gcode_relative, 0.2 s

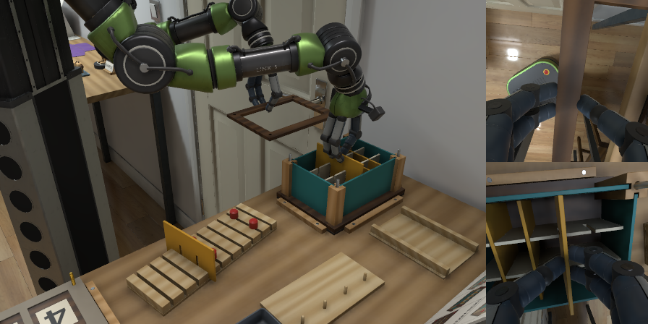R 607 51 119, -9 -11 -99, -58 -80 14, 0, tips 0 -9 145, 12 7 146, -12 7 146. L 396 229 143, 0 0 -100, 81 -58 0, 17, tips 0 18 145, 12 -16 146, -12 -16 146. Base. Camera 658 -795 566, -26 83 -49, 96 29 -2

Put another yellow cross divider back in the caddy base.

T1 G91 G1 X-0.1 Y0.3 Z-3.5
T2 G91 G1 X0.0 Y0.0 Z0.0 A0.0 B0.0 C0.0 S2.0
